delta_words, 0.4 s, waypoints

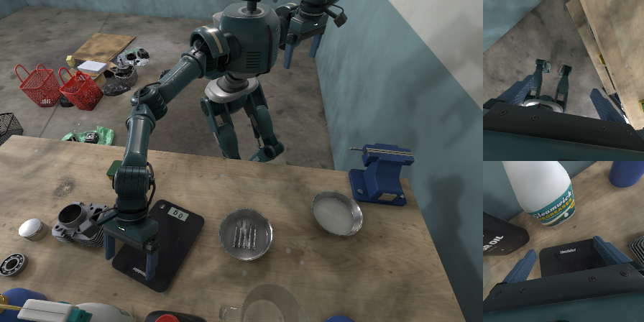R -241 578 149, -14 82 -56, -92 11 38, 110. L 199 359 707, 0 100 0, -78 0 -62, 110. Camera 664, 3 78 62, 100 -4 0

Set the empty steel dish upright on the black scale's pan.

R left 9 up 7 near 17 tipnear 2 cw 2 tipleft 6 L right 0
